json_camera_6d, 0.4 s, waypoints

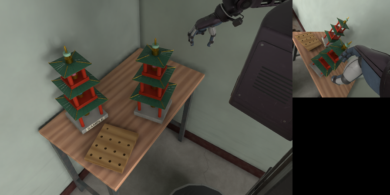R 205 -206 839, -2 68 74, -98 -15 11, 49, tips 12 8 104, 20 70 105, 5 70 105, -8 34 55, -18 33 50. Base. Camera 1703, 0 -68 -74
{"arm": {"position": [0.205, -0.206, 0.839], "rotation": [-0.181, 0.721, -0.669, -0.983, -0.146, 0.109], "gripper": 0.049, "thumb": [0.012, 0.008, 0.104], "index": [0.020, 0.070, 0.105], "middle": [0.005, 0.070, 0.105], "ring": [-0.008, 0.034, 0.055], "little": [-0.018, 0.033, 0.050]}, "base": [0.000, 0.000, 0.000]}

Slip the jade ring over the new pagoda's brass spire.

{"arm": {"position": [0.202, -0.205, 0.837], "rotation": [-0.180, 0.722, -0.668, -0.983, -0.144, 0.109], "gripper": 0.050, "thumb": [0.012, 0.008, 0.104], "index": [0.020, 0.070, 0.105], "middle": [0.005, 0.070, 0.105], "ring": [-0.008, 0.033, 0.055], "little": [-0.017, 0.033, 0.050]}, "base": [-0.021, -0.035, -0.002]}
